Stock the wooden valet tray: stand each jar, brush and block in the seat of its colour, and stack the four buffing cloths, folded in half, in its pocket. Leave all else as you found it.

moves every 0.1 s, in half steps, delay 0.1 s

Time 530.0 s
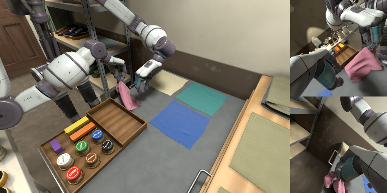C540 R455619444507600494567500574000t521549654i530565655m506562655e358596350 L490620415490599492577513562022t521463653i530421655m506421655e482564536

R484528516498500497500 L467546501496504505500
R485528513498500497500 L467546501498504504500
R486524512498500497500 L467546501498504504500
R490520510 L470544502495504503500
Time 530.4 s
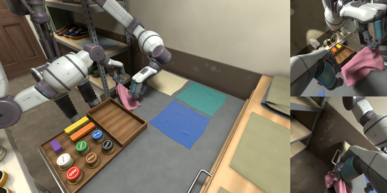C540 R452625447509599492567500574000t521549654i530565655m506562655e354597352 L483629415486599490578517560022t521463653i530421655m506421655e477568536

R491516509499500498500 L472538502
R493512505 L478528500497502502500
R495508503 L486520500500502503500
L493512500
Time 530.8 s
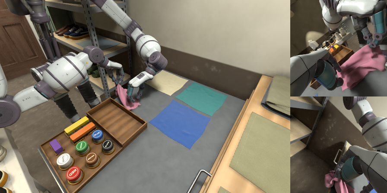C540 R450628449510599491567500574000t521549654i530565655m506562655e351598353 L478636415484598488579520558022t521463653i530421655m506421655e474571536

hold
L500500500
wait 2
R503502500 L502502499
R507502503 L502504499
R512504504501500502500 L502508496
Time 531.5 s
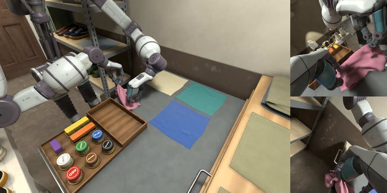C540 R450628449510599491567500574000t521549654i530565655m506562655e351598353 L477637415483598488579521557022t521463653i530421655m506421655e473572536

R518506505 L502512496
R525510504502500503500 L504518495
R531510505504500502500 L505522494
R529512504504500502500 L505522494
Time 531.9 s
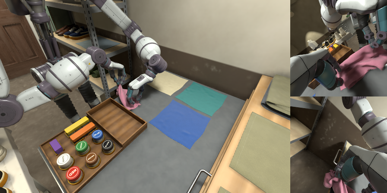C540 R453630450509599492567500574000t521549654i530565655m506562655e354598354 L478639414483598488579521557022t521463653i530421655m506421655e473573534

R523510506504500502500 L504516495
R515506504 L503512498
R510502503501500502500 L502506499
hold
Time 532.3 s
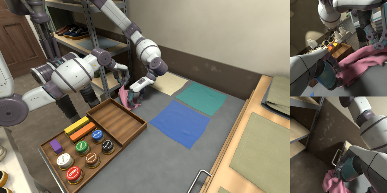C540 R458632451507600494567500574000t521549654i530565655m506562655e358598356 L479643413483598488579521557022t521463653i530421655m506421655e473574532

L499500498
hold
hold
hold
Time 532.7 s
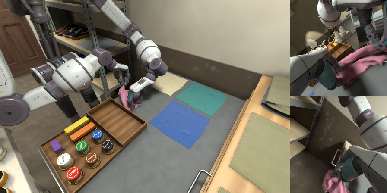C540 R459632451507600494567500574000t521549654i530565655m506562655e359598356 L479643413483598488579521557022t521463653i530421655m506421655e472574532

L500504500
L500510500
L500512500
L500508500
Lt500501500
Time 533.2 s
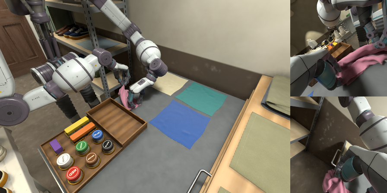C540 R459632451507600494567500574000t521549654i530565655m506562655e359598356 L479644413483598488579520557021t522462653i530421655m506421655e472574532

hold
L500504500t500502500
hold
hold
Lt500502501
Lt500503501
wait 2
L501504502t500506501i500497500m500497500
L502502503t500511501i500493500m500493500
L505502507498502501500t500516501i500490500m500490500
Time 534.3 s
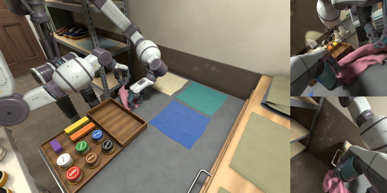C540 R459632451507600494567500574000t521549654i530565655m506562655e359598356 L479644413484598488579520557022t521463653i530421655m506420655e472574532

L507504510t500521500i500489500m500489500
L510506515t500522499i500491500m500491500
L514506520t500521499
L519508523500502500500t500519500
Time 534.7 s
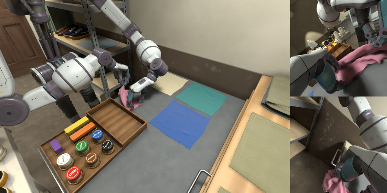C540 R459632451507600494567500574000t521549654i530565655m506562655e359598356 L480644414483598487580521556046t521474652i530408655m506408655e472574532

L521508527
L522508528t501514501
L525510532501502502500
L526510533
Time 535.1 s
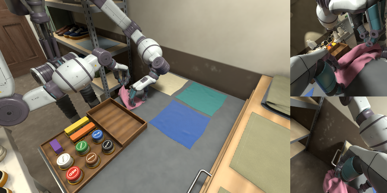C540 R458632451507600494567500574000t521549654i530565655m506562655e359598356 L483643418483598487580521556054t520480652i530406655m506405655e473572535

L527510535501502502500t502509502i500502500m500501500
L526510538501502502500t501499501i500504499m500502499
L526512538500504500500t502494501i500507499m500504499
L529512538
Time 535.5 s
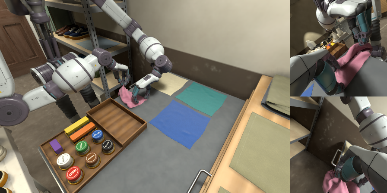C540 R458632451507600494567500574000t521549654i530565655m506562655e359598356 L487644424483598488581521554050t520477652i530408655m506406655e474570537

L529510538500502503500m500503500
L528508537501502502500i500502500m500504500
L526510533503502498500
L525510529504502495500i500502500
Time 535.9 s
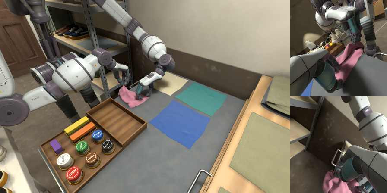C540 R458632451507600494567500574000t521549654i530565655m506562655e359598356 L493644431483598488582521553034t520466651i530413654m506411654e475568540

L522510528505502494500m500502500
L520510525505502494500
L516510523505500494500t501510502
L513508518505500494500i500501500
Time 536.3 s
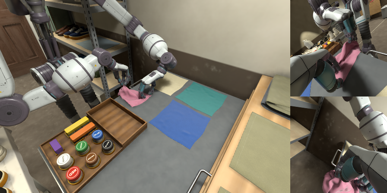C540 R458632451507600494567500574000t521549654i530565655m506562655e359598356 L497645436487599491584516552029t521464651i530415654m506414654e476566542

L509508513505500494500
L506506508
L505506507t500509502m500501500
hold
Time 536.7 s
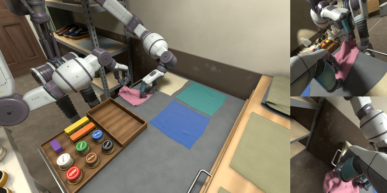C540 R458632451507600494567500574000t521549654i530565655m506562655e359598356 L499645438491599494584511552029t521464651i530416654m506414654e476564543

L502506503500500500500
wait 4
R504502502 L505506504
R507502503 L507506503500502503500
R510500503 L511506502498504504500
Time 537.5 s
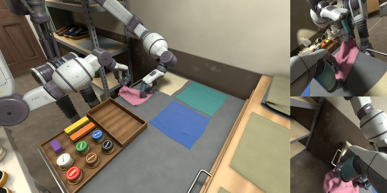C540 R459632451507600494567500574000t521549654i530565655m506562655e359598356 L499645438491599494585511552030t521465651i530416654m506415654e476564543

R513500505499500498500 L514506500498504504500
R519500506 L519506499498504504500t499508502
R523500508 L522506497498506504500i500501501m500501501
R526500509499500498500 L525506494498508504500t497511502i500494501m500495501
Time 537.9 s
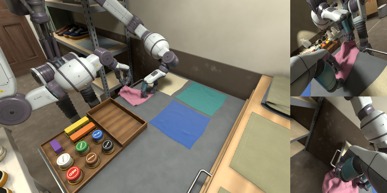C540 R461632452507600493567500574000t521549654i530565655m506562655e361599357 L501645438488599493585514550029t524464651i530416654m506415654e477565541

R529502509 L525506494498508504500t496517502i500491500m500492500
R530502511499500498500 L528506495498508504500t495521502i500490500m500491500
R534500513498500497500 L533508494498508504500t494523502
R535502512 L533508494500510503500t494524501
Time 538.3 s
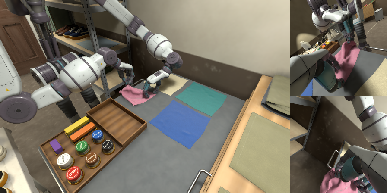C540 R466632454508599493567500574000t521549654i530565655m506562655e366599360 L505644437485599492587517546039t525467652i530408655m506408654e480565536

R535502512 L534510493500510500500t493524501
R537500511499500498500 L534510493500510500500t492524500
R535502512498500497500 L533512492500510500500t492523500
R535502512498500497500 L533512494498510501500t492522500
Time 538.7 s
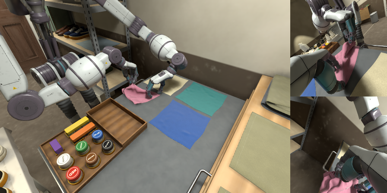C540 R473632456510599491567500574000t521549654i530565655m506562655e371599363 L511644435484598493590517540049t524475653i530405655m506406655e483566530

R535500512 L533512494498510501500t492521500
R534500510499500498500 L533512494498510501500t491521500
R532502512498500497500 L531514493500510500500
R529502509 L529514492498510501500t491520500
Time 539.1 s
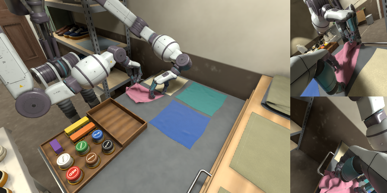C540 R480632458511599490567500574000t521549654i530565655m506562655e377599366 L516644434484599494592517535053t523478653i530405655m506406655e486565525

R527500508 L525514494498508501500
R523500506499500498500 L523514494498506501500
R521500505 L521514495498506501500t491519499
R514502502 L515516497
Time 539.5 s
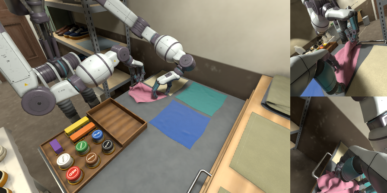C540 R485632460513599489567500574000t521549654i530565655m506562655e381599369 L520644433484599495594516531055t522480653i530405655m506406655e489565520

R511502502 L512514499500504503500t491517499
L509514499
hold
Lt492517499
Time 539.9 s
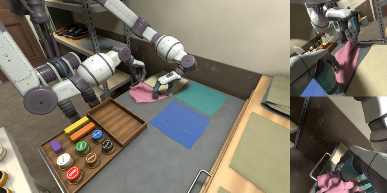C540 R486632461513598489567500574000t521549654i530565655m506562655e382598370 L521644433484599496594516530054t521480653i530405655m506406655e489565519

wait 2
Lt492516500
Lt492515500
R504502499
R506502498 Lt493514499
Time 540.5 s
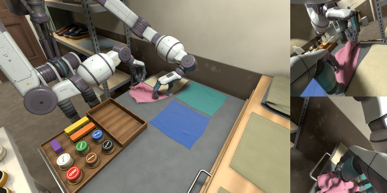C540 R486632461513598489567500574000t521549654i530565655m506562655e382598370 L522644433485599496594516530055t521481654i530405655m506406655e490564519

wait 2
Lt493513500
Lt493513500
hold
L503510500
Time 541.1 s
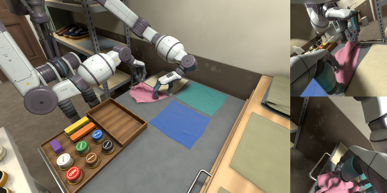C540 R487632461513598489567500574000t521549654i530565655m506562655e382598369 L522644433485599496594516529055t521480653i530405655m506406655e490564519

L502504499498502501500t493512500
L500494500499502498500
L492488499500502497500t495509499
L481484497502502496500t500501500
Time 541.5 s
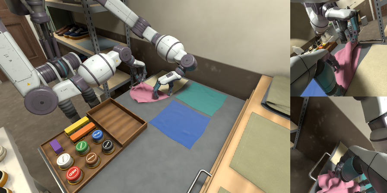C540 R487632460513598489567500574000t521549654i530565655m506562655e382598369 L522643433486599496595515529065t515490654i530405655m506406655e490564519

L468488493501502494500t505491500
L463492492501502494500t506489500
L463496492499502496500t505490500
L465498492499502496500t503495500
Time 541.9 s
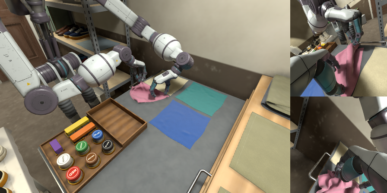C540 R487632460513598489567500574000t521549654i530565655m506562655e383598369 L516641432490599498595510528057t519482653i530405655m506405655e488564523

L465502492501502494500
L464504491501502494500
L464504491501502494500e495500511
L465504492503502493500
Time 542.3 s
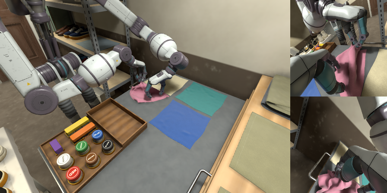C540 R487632460513598489567500574000t521549654i530565655m506562655e383598369 L509641430494600498596506527054t521479653i530405655m506405655e486565526

L467506491503502493500
L471508493501502494500
L478506496
L483504497500500497500
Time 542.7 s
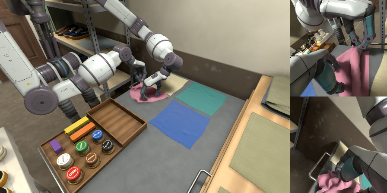C540 R487632460513598489567500574000t521549654i530565655m506562655e382598369 L503642428499600499597501525054t521479653i530405655m506405655e485565528

hold
hold
hold
L500502500
L500508500
